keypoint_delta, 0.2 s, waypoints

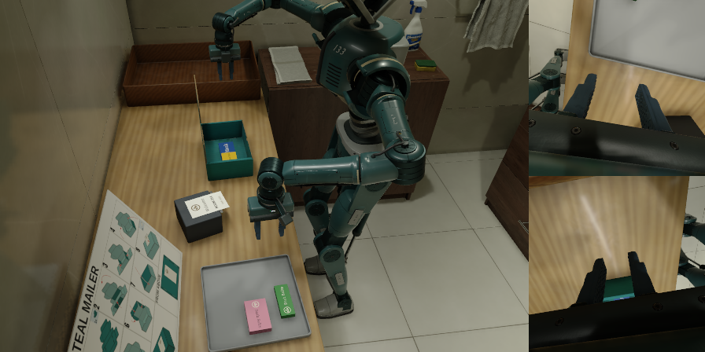R -137 803 1507, 0 100 0, 98 0 20, 30. L 25 871 772, 0 100 0, -98 0 -19, 52. Base. Camera 986, 1 66 75, 100 -1 0

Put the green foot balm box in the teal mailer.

L516509438500500499500500499 B500500500
